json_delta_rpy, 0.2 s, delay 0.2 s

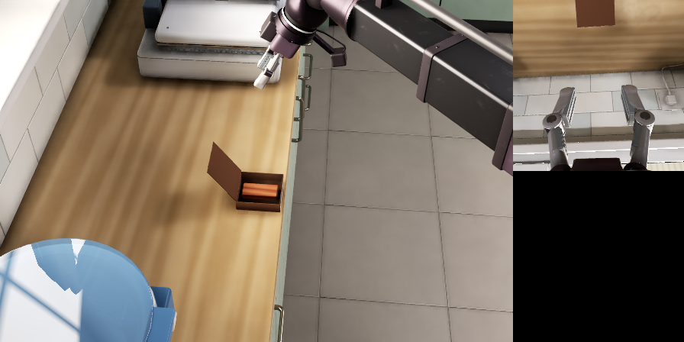R 597 572 304, -1 48 -88, -100 0 1, 42. Camera -392 467 1057, 71 8 -70, 10 -99 -2

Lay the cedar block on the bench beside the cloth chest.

{"arm": {"position": {"x": -0.1, "y": 0.1, "z": -14.5}}}
